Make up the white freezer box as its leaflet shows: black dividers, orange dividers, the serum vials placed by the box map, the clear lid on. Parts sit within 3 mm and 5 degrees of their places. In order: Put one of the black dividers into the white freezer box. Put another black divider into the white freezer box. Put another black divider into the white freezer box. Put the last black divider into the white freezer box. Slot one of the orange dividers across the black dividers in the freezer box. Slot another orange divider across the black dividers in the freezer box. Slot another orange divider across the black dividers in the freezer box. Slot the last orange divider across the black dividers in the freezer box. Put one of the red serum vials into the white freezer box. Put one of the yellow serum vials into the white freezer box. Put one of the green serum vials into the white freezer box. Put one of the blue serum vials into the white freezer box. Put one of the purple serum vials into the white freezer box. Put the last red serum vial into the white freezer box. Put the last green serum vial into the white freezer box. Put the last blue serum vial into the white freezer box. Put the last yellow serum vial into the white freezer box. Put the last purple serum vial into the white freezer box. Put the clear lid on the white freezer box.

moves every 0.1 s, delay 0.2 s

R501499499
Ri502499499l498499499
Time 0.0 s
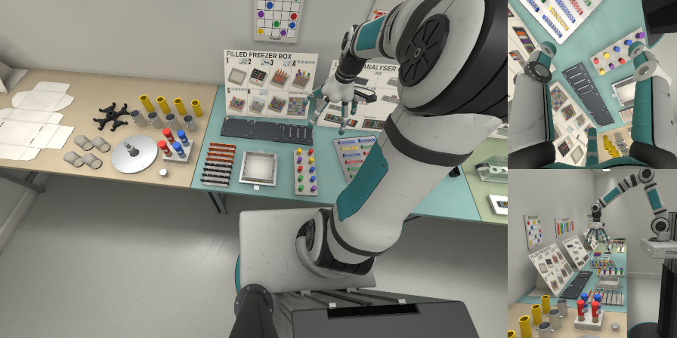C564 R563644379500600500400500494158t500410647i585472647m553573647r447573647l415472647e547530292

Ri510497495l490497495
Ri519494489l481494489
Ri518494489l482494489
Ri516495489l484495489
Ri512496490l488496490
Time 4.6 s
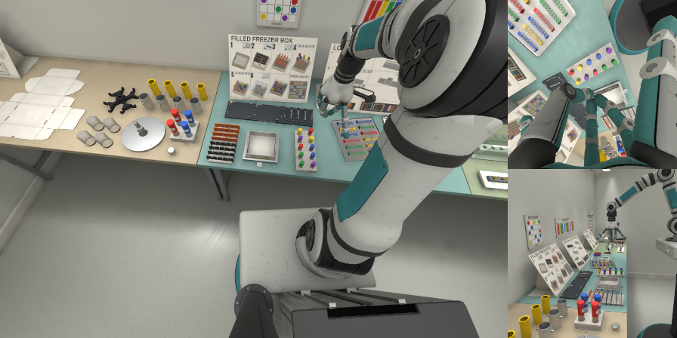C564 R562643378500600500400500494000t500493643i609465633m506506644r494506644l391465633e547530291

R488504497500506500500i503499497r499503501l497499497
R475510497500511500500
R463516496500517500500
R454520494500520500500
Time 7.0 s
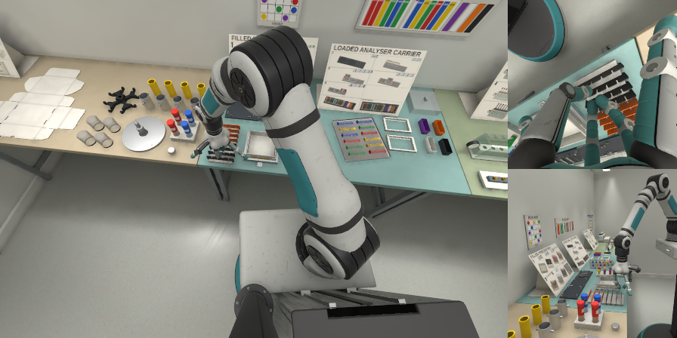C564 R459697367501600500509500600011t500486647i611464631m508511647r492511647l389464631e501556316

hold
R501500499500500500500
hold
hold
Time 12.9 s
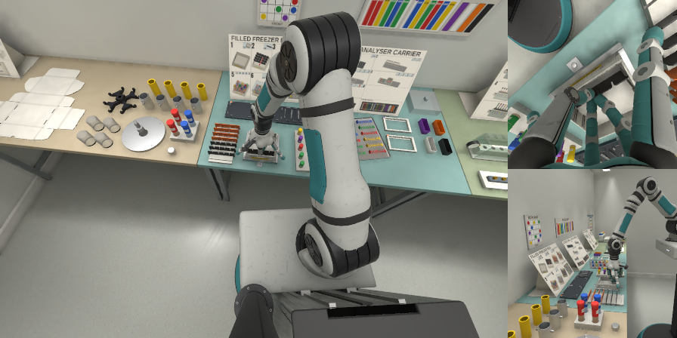C564 R505703376501600500512499599003t500492646i602467638m507508647r493508647l398467638e522553325

Rt500499500m501501500r499501500
Rt500499500i500499500l500499500
Rt500497500i500499500m502502500r498502500l500499500
Rt500496499i501499499m502503499r498503499l499499499
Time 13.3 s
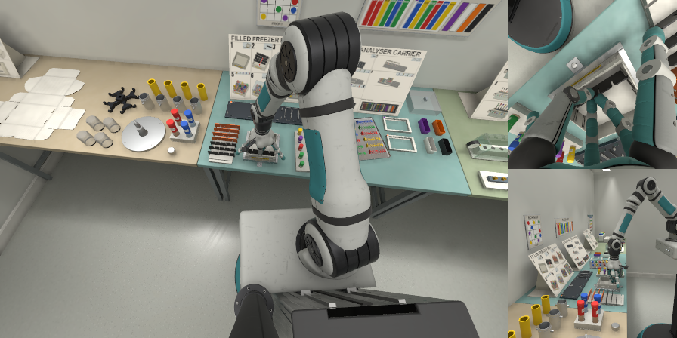C564 R505703376501600501512499599005t500491647i602467638m507509648r492509648l398467638e522553325

Rt500496500i506498495m501503499r499502499l494498495
hold
R501498499i505499496r501501500l495499496
R501492499i504499497l496499497
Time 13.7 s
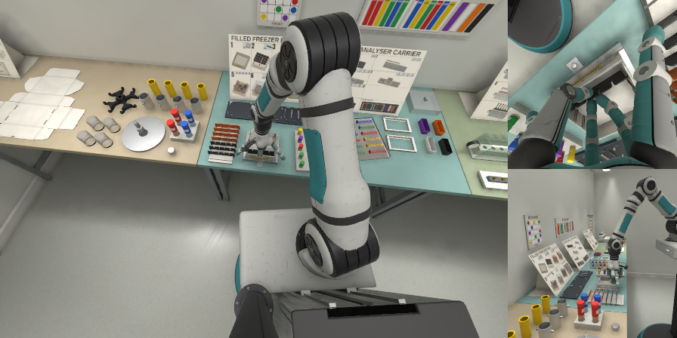C564 R505703376501600501512499599012t500487646i603466637m509511647r491511647l397466637e522553325

R498486499i504499497l496499497
R485483498m499500500
R469483498i504499496l496499496
R457489498i505499496l495499496
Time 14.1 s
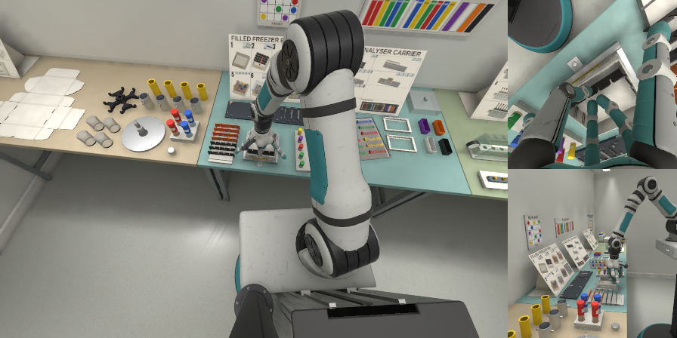C564 R504699376501600501512499599012t500486646i608465634m509512647r492512647l392465634e521550322

R452495498500499501500i504499496l496499496
R451499497
R452499497
R453500497
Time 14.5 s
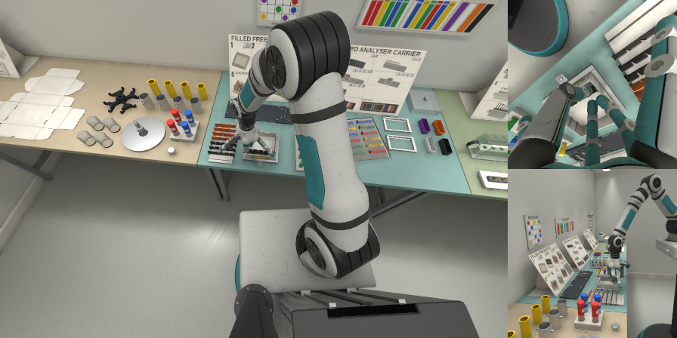C564 R485695375501600501512499599012t500486646i612464630m508512647r492512647l388464630e513552320

R455501497
R462504498499499501500
R472508499
R486510499500500501500
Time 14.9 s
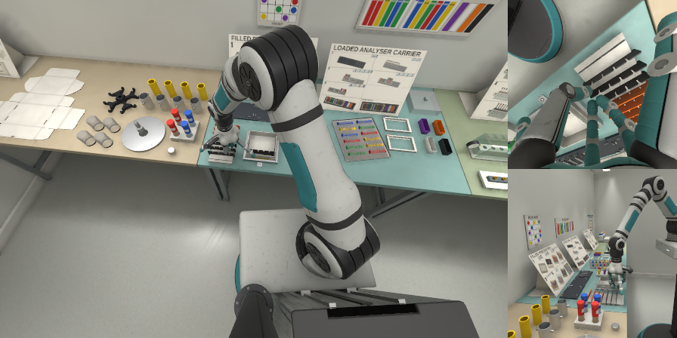C564 R465696374501600501511499599012t500486646i613464629m508512647r492512647l387464629e503557319

R496508499
R501504499
hold
R501499499
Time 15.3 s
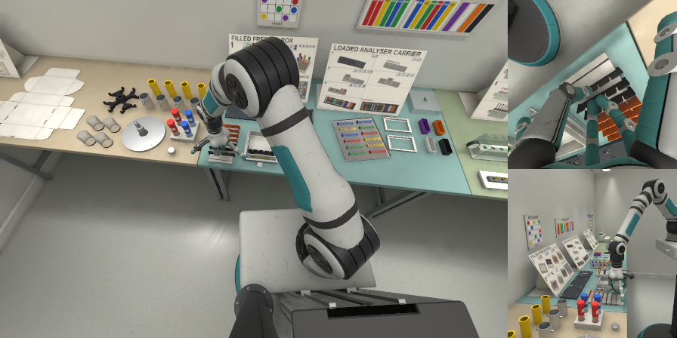C564 R459700374500600500511500599012t500486646i613464629m508512647r492512647l387464629e500560321

hold
R501499499
R501504499
R501509499t500501500m499498500r501498500
R501510499t500505500m497496500r503495500
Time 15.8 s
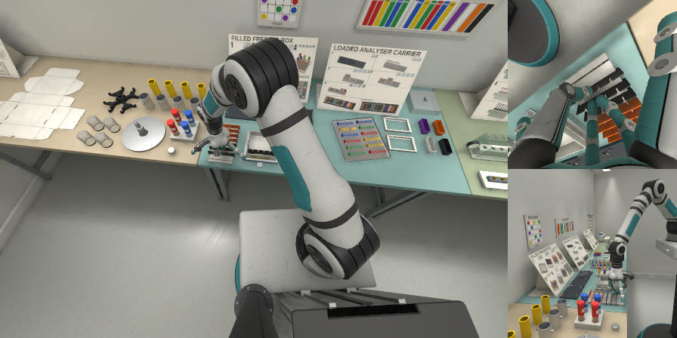C564 R459701374500600500511500599012t500486646i613464629m508512647r492512647l387464629e500561321

R501507500m497496500
Rt500505500m497495500r504495499
R501500499t500505500m496495501r505494501
Rt500505500m495494501
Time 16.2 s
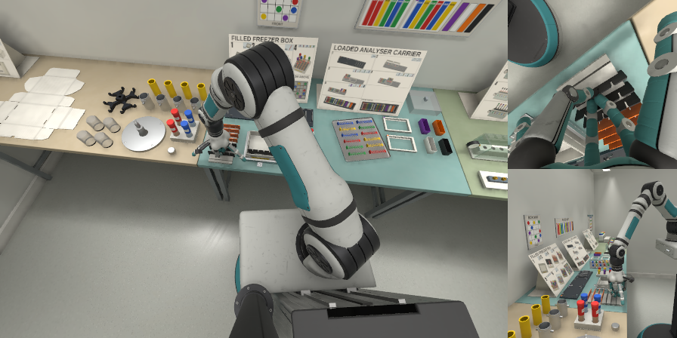C564 R459704374500600500511500599004t500491647i613464629m507508647r493508648l387464629e499563322

Rt500503498i499500501m496497497r504497497l501500501
Ri496501504r504497494l504501504
Ri495501504l505501504
R501498499i494502505l506502505
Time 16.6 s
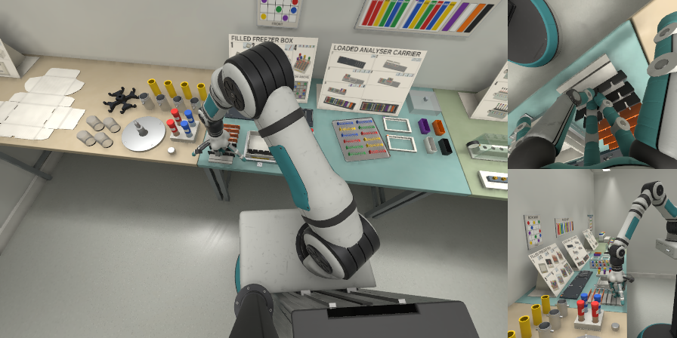C564 R459704374500600500511500599002t500492647i612464630m506507649r494507649l388464630e499563322

R501491499i495502504m497497497l505502504
R503481499i495502504l505502504
R512469501501500501500i495501504l505501504
R523463503501500502500i496501503l504501503
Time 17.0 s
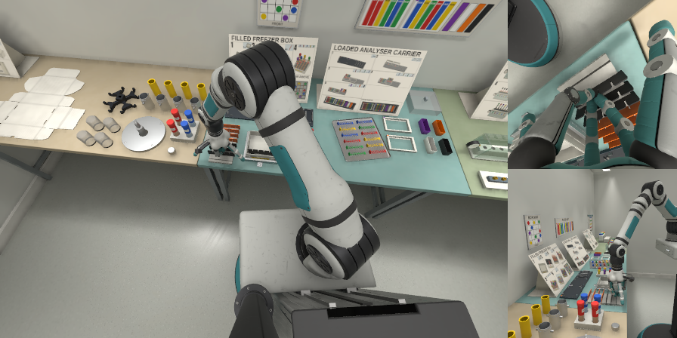C564 R459701374500600500511500599002t500492646i606466635m506507647r494507647l394466635e500561321

R537468505501500502500
R548479507501501502500
R553489508501501502500
R555495508
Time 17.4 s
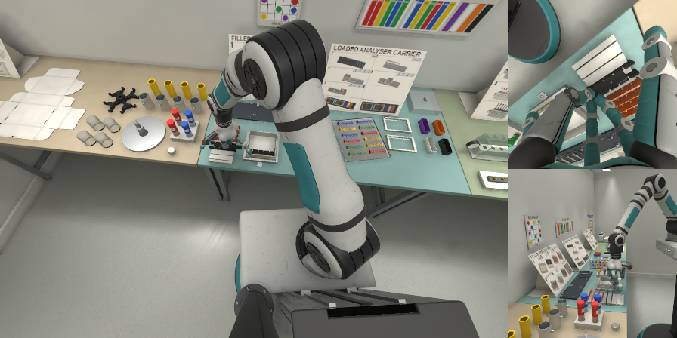C564 R473688377497600502511499599002t500492646i602467638m507507647r494507647l398467638e511550317

R555498508501500501500
R552500508
R545504506501500501500
R535508504501500501500
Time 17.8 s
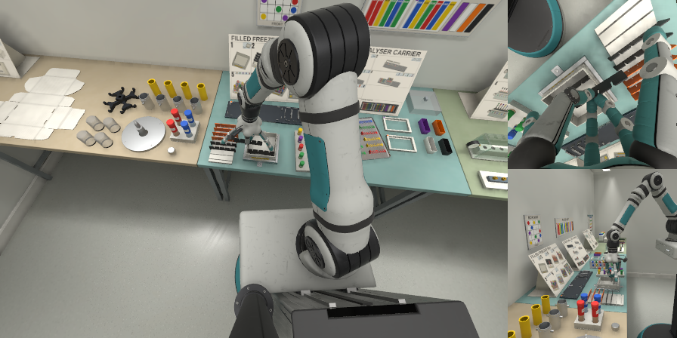C564 R496688381494600503512498599002t500492646i602467638m507507647r494507647l398467638e523546318

R520510502
R508509500501501500500
R502505499
R501501499
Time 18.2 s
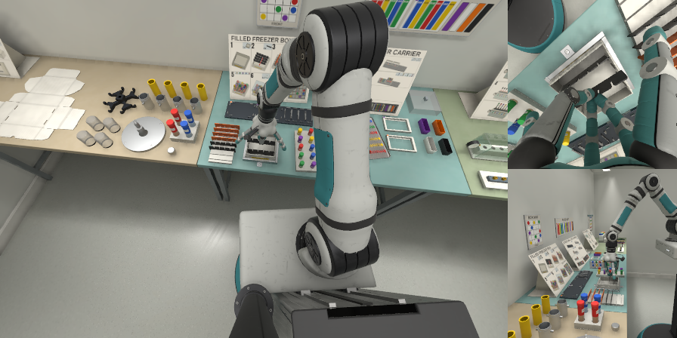C564 R505692382493600504513497599002t500492646i602467638m507507647r494507647l398467638e527547320

hold
hold
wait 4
R501500500498499501500
R501502500497498501500
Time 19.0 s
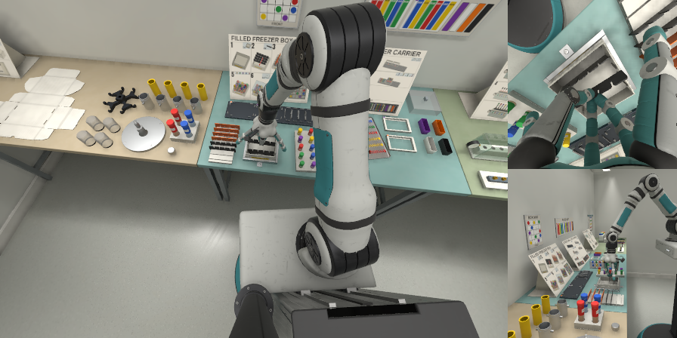C564 R505692382493600504513497599002t500492646i602467638m507507647r494507647l398467638e527548321

R502505499
R503506498499500500500
R503505499
R503505499500500499500
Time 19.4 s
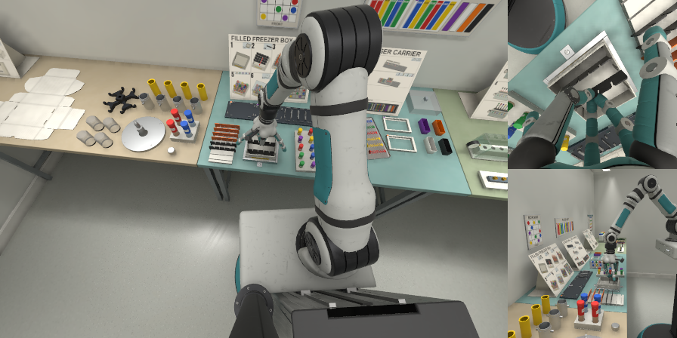C564 R506695382493600501511500599002t500492646i602467638m507507647r494507647l398467638e527549323

R500508499500500496500
R498510499499500494500
R497511500
R499511500500500498500
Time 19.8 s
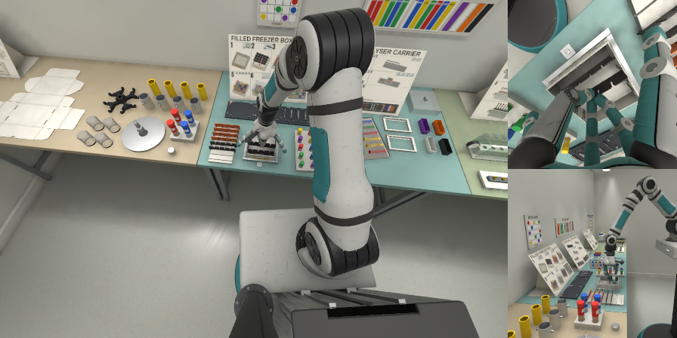C564 R505698382498600500511500599002t500492646i602467638m507507647r494507647l398467638e525552325

R501509499
R501506499
hold
R501500499
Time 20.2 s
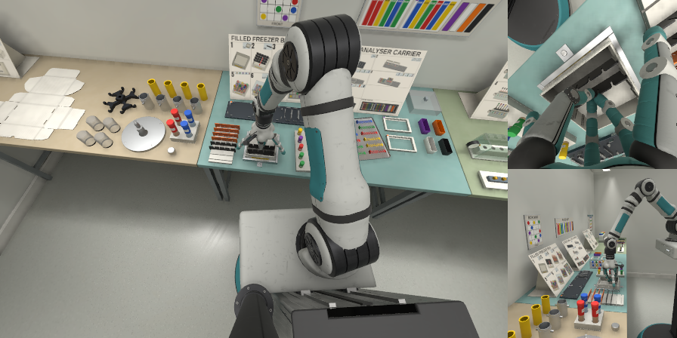C564 R505702382499600500511500599002t500492646i602467638m507507647r494507647l398467638e523555327

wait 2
Rt500501499m498499499r502498499
R501500499t500499500m500499500r501500500
Rm500501500r500501500
Rt500499500m501501500r500501500
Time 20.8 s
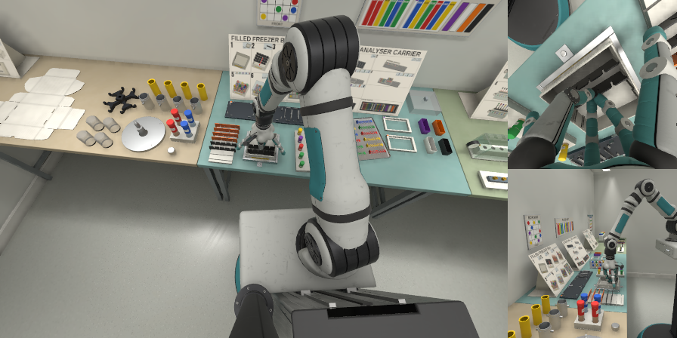C564 R505702382499600500511500599003t500492646i602467638m507507647r493507647l398467638e523555328

Rt500499500r499501500
Rt500499500m501501500r499501500
Rt500496500m502503500r498503500
Ri505498496m501503499r499503499l495498496
Ri508498494l492498494
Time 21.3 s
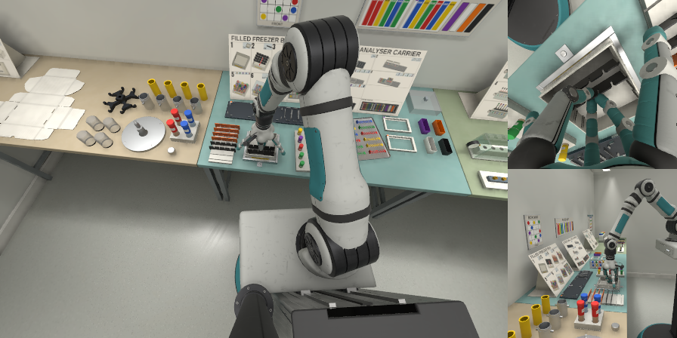C564 R505703382499600500511500599007t500490646i602467638m508509648r492509647l398467638e523555328

Rt500498500i509497493l491497493
R501498499i507498495m500501500l493498494
R501492499
R498486499
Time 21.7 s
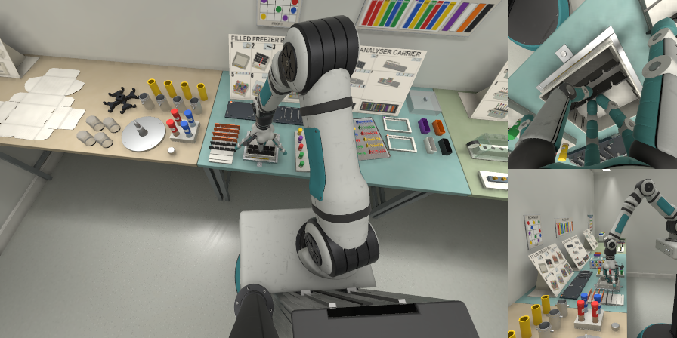C564 R505702382499600500511500599012t500486646i612464630m509511647r491511647l389464631e523555328

R485483499i501499498l497499497
R469483498i502499498
R457488498i503499497
R453495498
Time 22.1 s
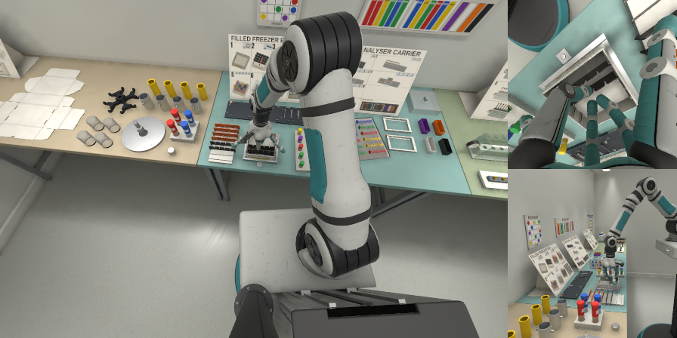C564 R496696382500600500511500599013t500486646i610464631m509511647r491511647l389464631e521552324

R451499498i502500498
R451499498500499500500
R452500497
R455501498i503499497
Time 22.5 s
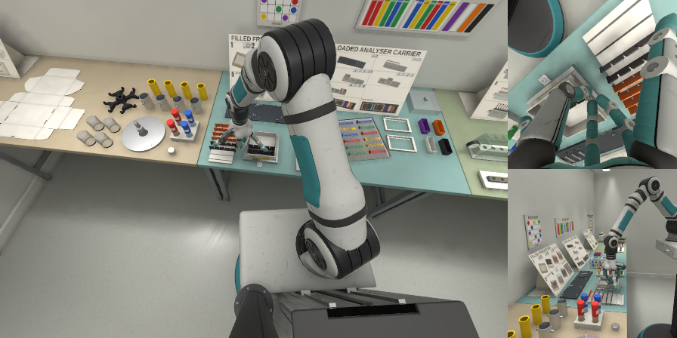C564 R478695381500600500511500599013t500486646i611464631m509511647r491511647l389464631e511555323

R464505498
R473508498
R486509498
R496508499i502499498
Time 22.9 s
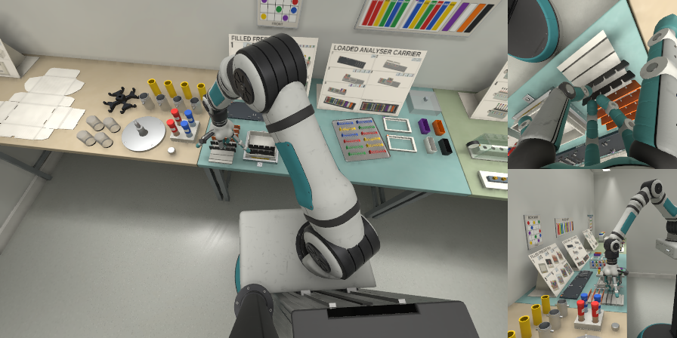C564 R460698380501600500511500599013t500486646i612464630m509511647r491511647l389464631e502561323

hold
R501501499
R501499499i500500499
hold
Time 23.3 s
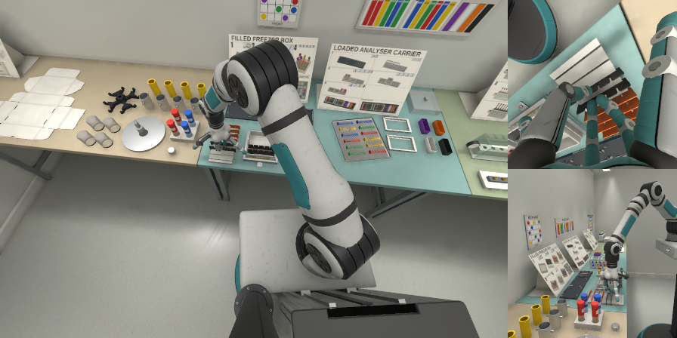C564 R460700380500600500510500599013t500486646i613463629m509511647r491511647l389464631e501563323

hold
Ri503499497
R501502499i504499496
R501507499i504499496
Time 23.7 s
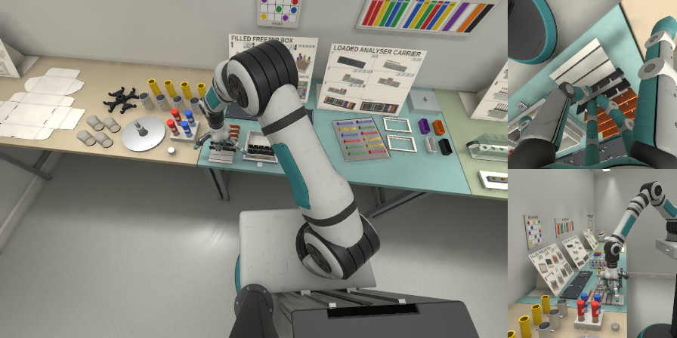C564 R460700381500600500510500599013t500486646i609464632m509511647r491511647l389464631e501563324

R501509499t500503500i502499498m498497500r502497500l499500499
R501508499t500505500m497496500r503496500
R501505499i503499497r503496500
R501502499t500505500m496496500r504496500l498499498
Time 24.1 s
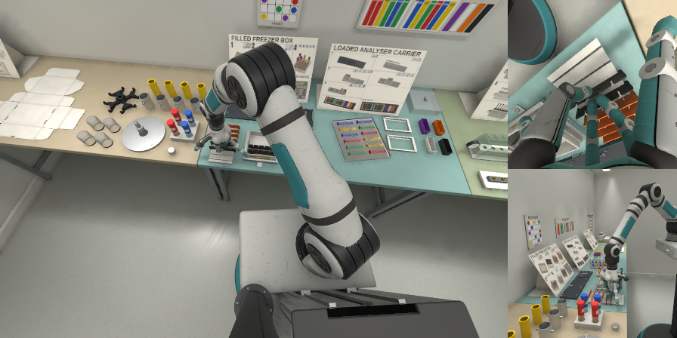C564 R460704380500600500510500599009t500488646i610464632m508510647r492510647l389464631e500565325

Rt500505500m495495501r505495501
Rt500505500m495494501r505494501
Rt500502498i502499498m496496498r504496498
Rt500502497i499500500m497497494r504496494l501501501
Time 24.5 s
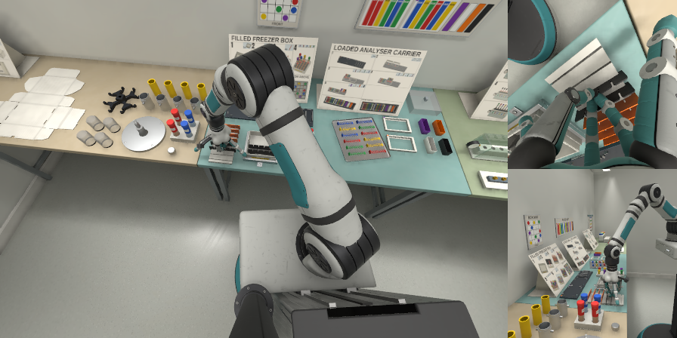C564 R460704381500600500510500599002t500492648i611464631m507507651r494507651l389464630e500565325

Ri498501502m497497494l503501503
R501495499i497501502r503498496l504501503
R501487499i499501501
R507476500500500501500l502500501
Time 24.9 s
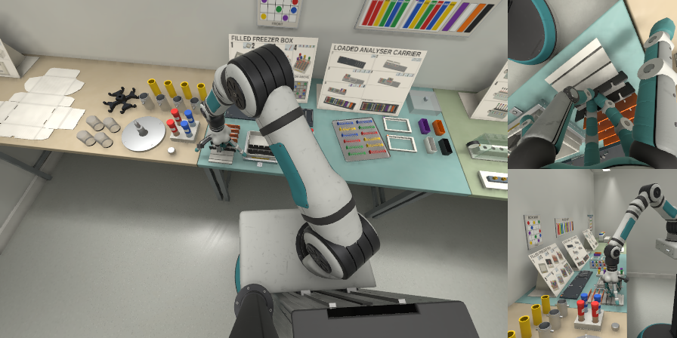C564 R460704380500600500510500599002t500492646i608465634m507507647r494507647l392465633e500565325

R517465502501500502500t500502499i497501503l504501503
R530463504i497501502l505502504
R543472506501500502500i498500501
R551484507501501502500
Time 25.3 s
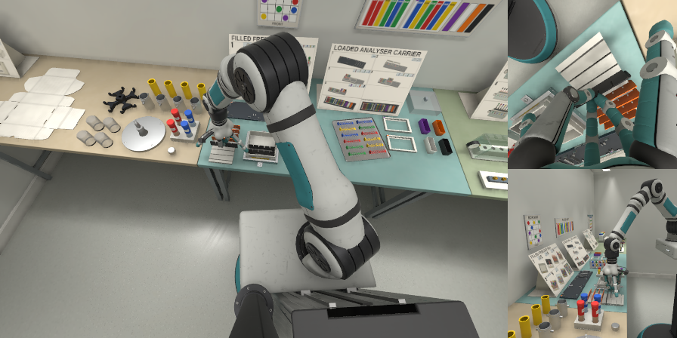C564 R469690382498600501510499599002t500492646i605466636m507507647r494507647l396466637e507556321

R554493508501501502500i498501501
R554497508501500501500i497501502
R554499507501500501500
R549502506501500501500
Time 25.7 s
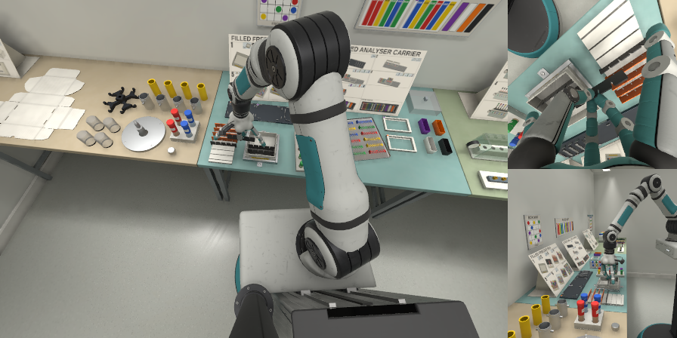C564 R491687386495600503511498599002t500492646i603467637m507507647r494507647l398467638e519550320

R541506505501500501500
R528509503
R514510501501500500500
R504508500
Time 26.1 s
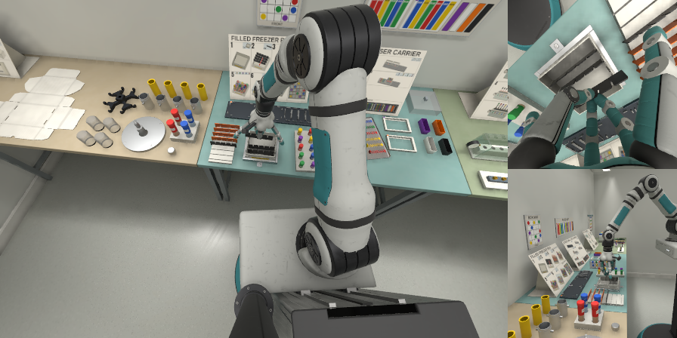C564 R505690388493600503511497599002t500492646i602467638m507507647r494507647l398467638e527549323

hold
hold
hold
hold
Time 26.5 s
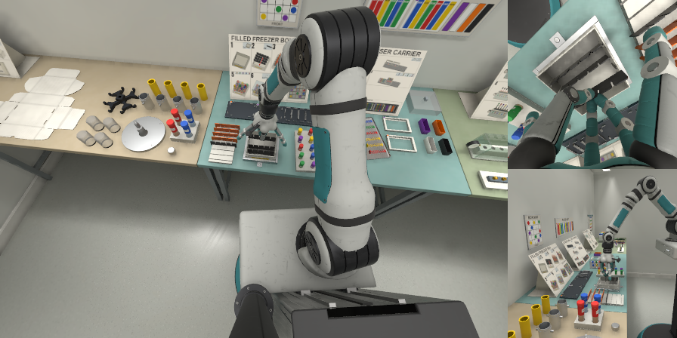C564 R506692388493600504511497599002t500492646i602467638m507507647r494507647l398467638e527550324

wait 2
R501500499499500500500
R501502499498500500500
R502504499498500500500
R503505499
R503505499
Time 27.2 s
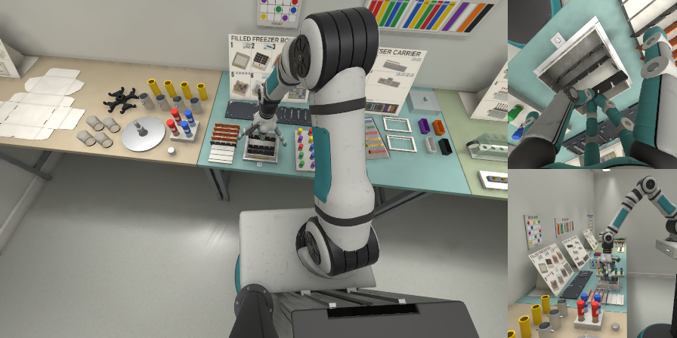C564 R506693388493600502511498599002t500492646i602467638m507507647r494507647l398467638e527551325

R503506499500500499500
R500508499500500496500
R498510499499500494500
R498511499
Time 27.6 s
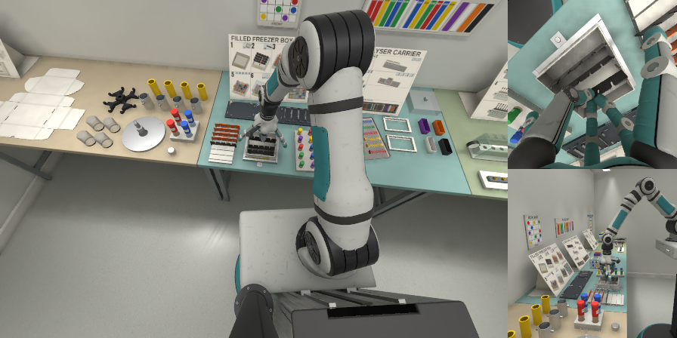C564 R507697388496600502511499599002t500492646i602467638m507507647r494507647l398467638e526553327

R499511500500500498500
R501509499
R501506499
hold
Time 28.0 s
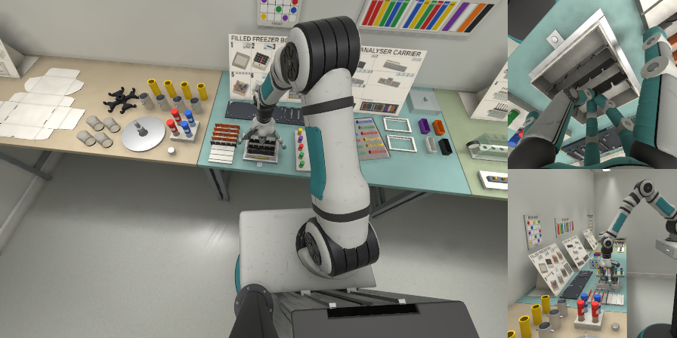C564 R506701388500600501511499599002t500492646i602467638m507507647r494507647l398467638e524557329

R501500499
hold
hold
Rt500501500m498499499r502498499
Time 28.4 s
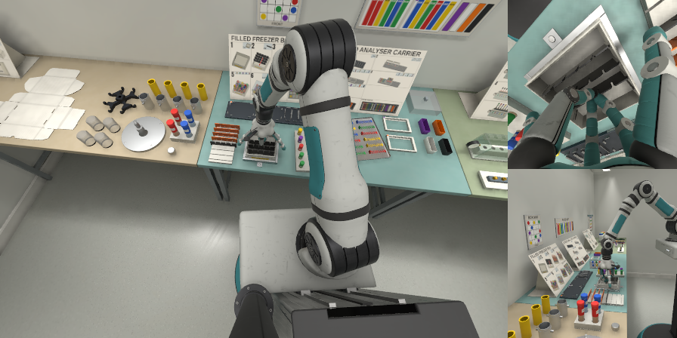C564 R506702388500600501511499599002t500492646i602467638m507507647r494507647l398467638e523557330

R501500499t500499500m500499500r500499500
Rm500501500r500501500
Rm501501500r499501500
Rt500499500
Rt500498500m501501500r499501500
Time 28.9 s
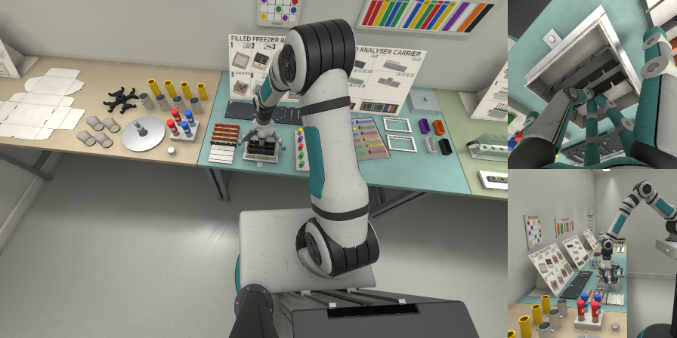C564 R506703388500600501511499599005t500491646i602467638m508509647r493508648l398467638e523557330

Rt500496500i501500499m502503499r498503499l499500499
Ri506498496m501503499l494498496
Ri508497494r499503499l492497494
Ri508497493m500501500l492497493
R501498499i505498495m499500500r500501500l495498495
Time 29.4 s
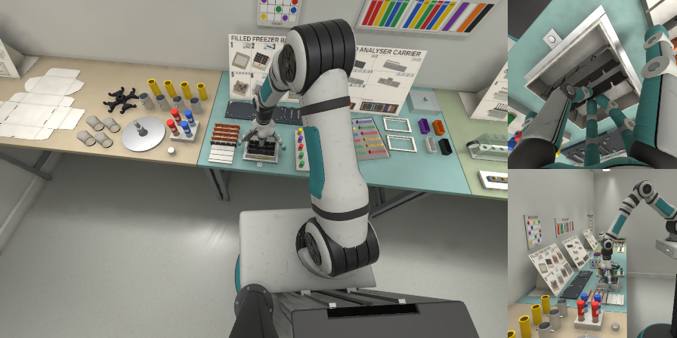C564 R506703388500600501511499599011t500487646i607465634m509511646r491511647l393465634e523557330

R501492499
R498486499t500499501i503499498l496499496
R484482498500500499500l496499496
R469483498
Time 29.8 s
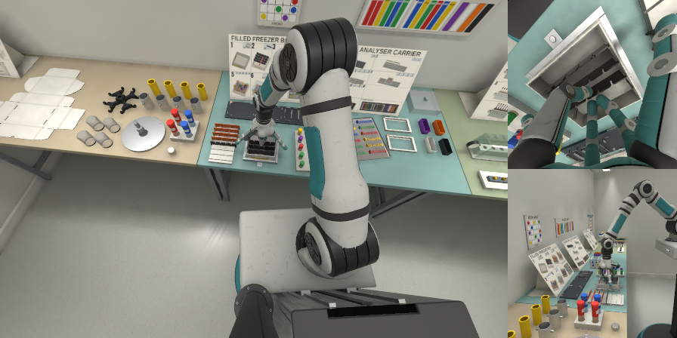C564 R506700388500600501511499599012t500487646i612463630m508511646r491512647l392465633e524556328

R457489499499500498500
R452496499l494498494
R450499498499500499500
R451499498500500499500
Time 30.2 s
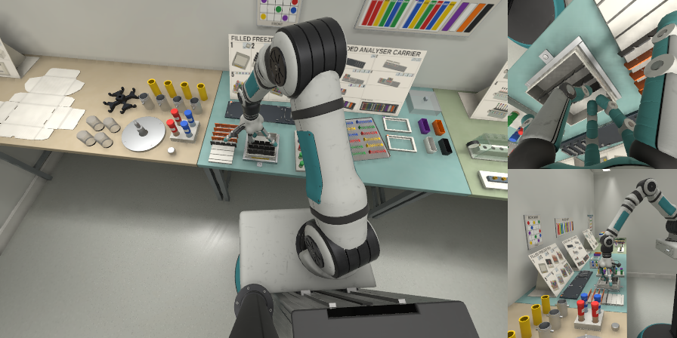C564 R489695388503600500511500599012t500486647i613463629m508511646r491512647l392465633e515556326

R453499498500499499500l496499496
R455501498
R463504499500500499500l496499496
R473508499
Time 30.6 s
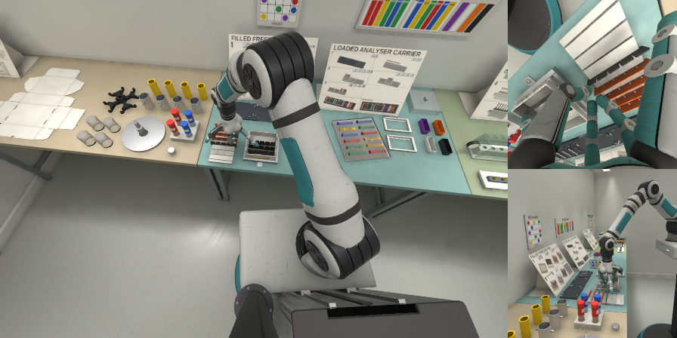C564 R466696387505600500510500599012t500486647i613463629m508511646r491512647l390464632e505562325

R486509499
R496508499
R500504499
hold
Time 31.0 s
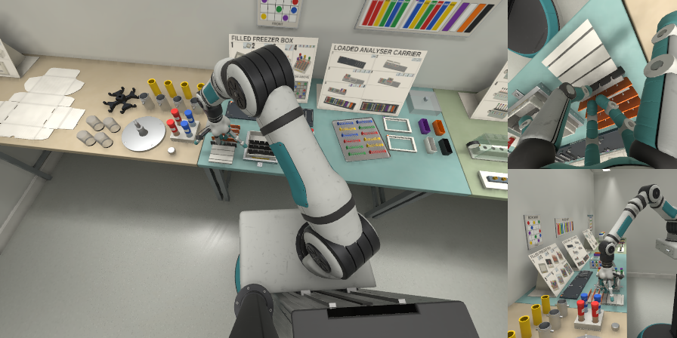C564 R461700387506600500511500599012t500486647i613463629m508511646r491512647l389464631e500567326

hold
hold
R501504499
R501509499t500502500m499499500r501499500l498499498
R501510499t500506500m497496500r503496500
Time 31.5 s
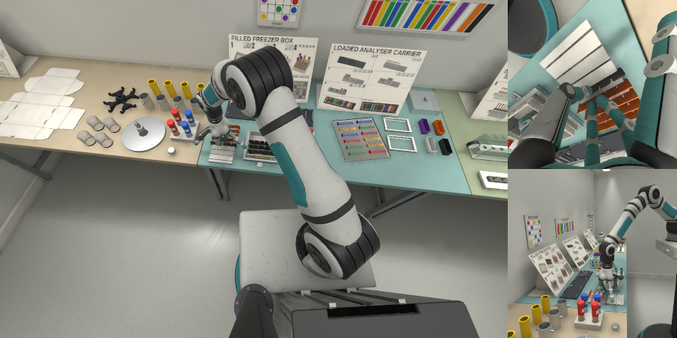C564 R460701387506600500511500599012t500486647i613463629m508511646r491512647l389464631e500568327

R501507500
R501504500500500500500t500506500m497496500r503496500
R501501499t500506500m496495501r504495500
Rt500502499m497497501r505495501
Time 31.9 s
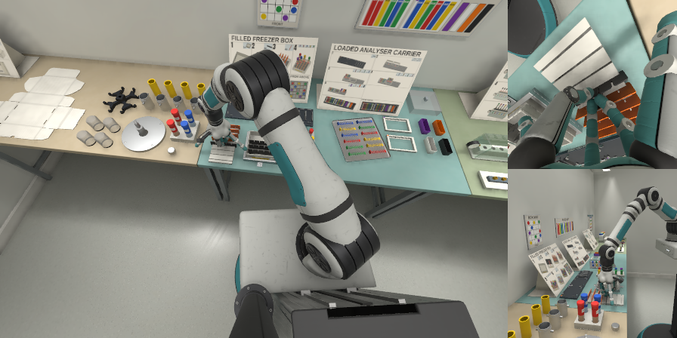C564 R460705387506600499511500599004t500492647i613463629m507508647r493508647l389464631e499570328

Rt500503498m498498498r505494501
Rt500505497i498501502m496496496r504496496l501500500
Rt500506497i496501503l502501502
R501497499i495502504l503501503
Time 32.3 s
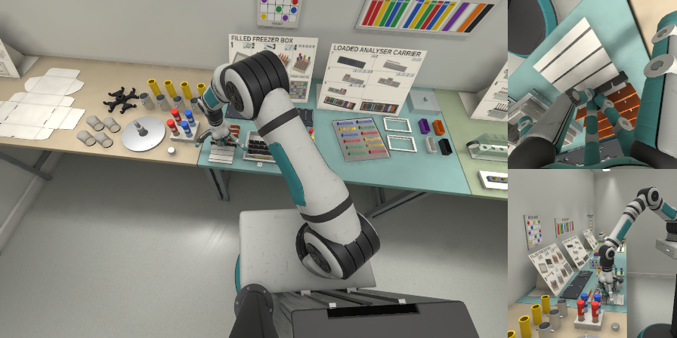C564 R460705387506600499511500599002t500493647i612463630m506507648r494507650l390464632e499570328

R501490499i495502504
R503482499t500504498i494502504m497496497l501500501
R512470501500500501500
R523462503501500502500
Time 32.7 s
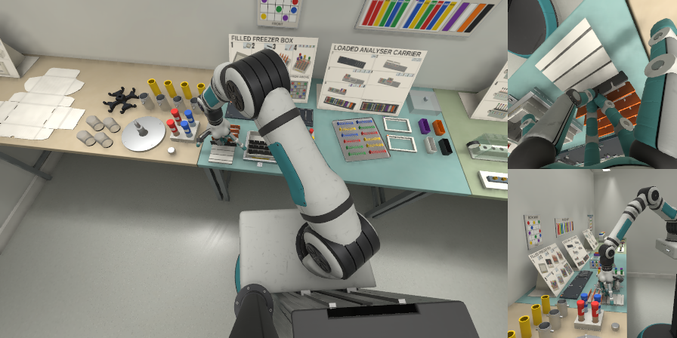C564 R461700387506600500511500599002t500493647i605466635m506508648r493508648l392465634e500568327

R537467504501500502500
R547479505501500502500i499500501l501501501
R553489507501500502500
R555494508
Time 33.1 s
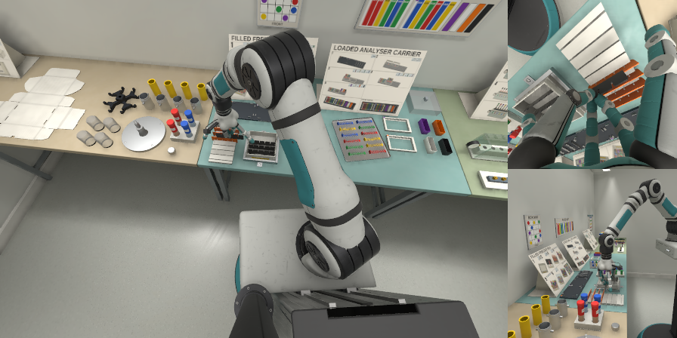C564 R475689389503600501511499599002t500493647i603466636m506508648r493508648l393465634e510557323

R555498507501501501500i499501501
R552500507501501501500
R545503505501500501500
R535507504501500501500
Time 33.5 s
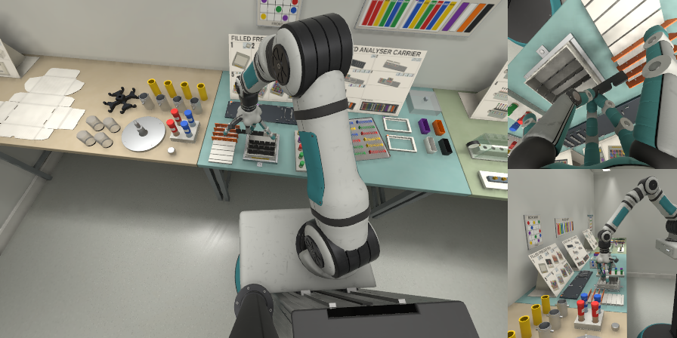C564 R499688394500600502511498599002t500493647i602467637m506508648r493508648l393466635e521552324

R520510502
R508510500
R502506499
hold
